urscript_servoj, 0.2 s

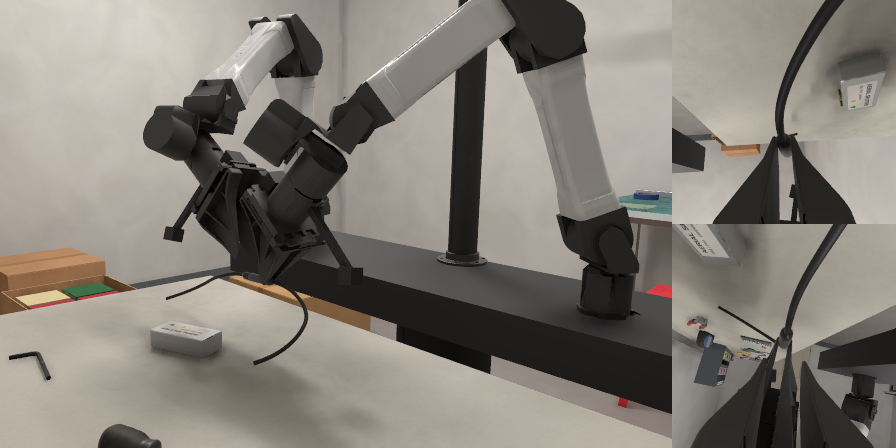R joints 17 8 119 32 38 -73, 366 -92 920, -1 82 -58, -98 -11 -14, 28. L joints 40 19 109 16 61 -35, 363 -31 893, 8 -70 -71, 99 11 0, 11. Camera 844 609 1100, -68 -72 -16, -73 69 1
servoj([0.3014, 0.1362, 2.0773, 0.5512, 0.6699, -1.2707]) # right
rq_move(161) # right
servoj([0.6895, 0.3387, 1.8968, 0.2865, 1.0561, -0.6056]) # left
rq_move(219) # left

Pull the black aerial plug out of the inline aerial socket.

servoj([0.3068, 0.1476, 2.0887, 0.5241, 0.6661, -1.2689]) # right
rq_move(160) # right
rq_move(253) # left
